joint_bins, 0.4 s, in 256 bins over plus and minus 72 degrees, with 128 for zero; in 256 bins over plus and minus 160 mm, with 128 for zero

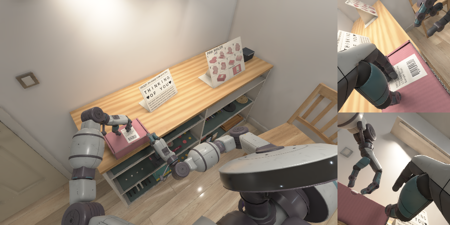R joints 73 30 -82 123 124 85 -95, 676 42 956, 93 2 -38, 38 1 93, 23, tips 21 28 153, 22 88 155, 9 55 92. L joints 96 36 -57 77 96 -80 -56, 831 139 944, 6 0 -100, -1 100 0, 33, tips 19 -31 153, 29 -83 154, 6 -86 154. Torso joints 413. Base. Camera 152 284 1839, 53 -39 -75, -60 -80 -1

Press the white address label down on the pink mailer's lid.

128 141 131 139 135 127 128 49 128 128 128 128 128 128 128 128 128 124 134 128 142 128 130 135 73 128 128 128 129 127 129 128 128 128 128 128 128 128
